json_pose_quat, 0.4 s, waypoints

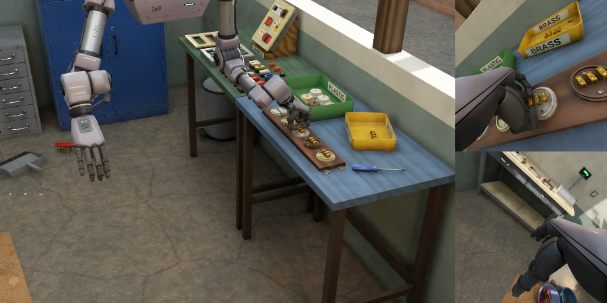R 592 -425 998, 0 0 -100, 100 0 0, 96, tips 15 -12 123, 26 105 124, 5 106 125, -16 106 122, -40 102 103. L 316 395 787, 0 0 -100, 14 -99 0, 11, tips 16 -28 108, 22 -65 110, 5 -44 74, -11 -40 66, -27 -38 60. Base. Camera 1955 -669 1820, -78 36 -50, 42 91 0
{"right": {"position": [0.592, -0.425, 0.998], "rotation": [0.000, 0.707, 0.707, 0.000], "gripper": 0.096, "thumb": [0.015, -0.012, 0.123], "index": [0.026, 0.105, 0.124], "middle": [0.005, 0.106, 0.125], "ring": [-0.016, 0.106, 0.122], "little": [-0.040, 0.102, 0.103]}, "left": {"position": [0.316, 0.395, 0.787], "rotation": [0.001, 0.998, 0.068, -0.002], "gripper": 0.011, "thumb": [0.016, -0.028, 0.108], "index": [0.022, -0.065, 0.110], "middle": [0.005, -0.044, 0.074], "ring": [-0.011, -0.040, 0.066], "little": [-0.027, -0.038, 0.060]}, "base": [0.000, 0.000, 0.000]}

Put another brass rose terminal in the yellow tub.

{"left": {"position": [0.316, 0.395, 0.783], "gripper": 0.008, "index": [0.022, -0.057, 0.109], "middle": [0.005, -0.044, 0.073]}}
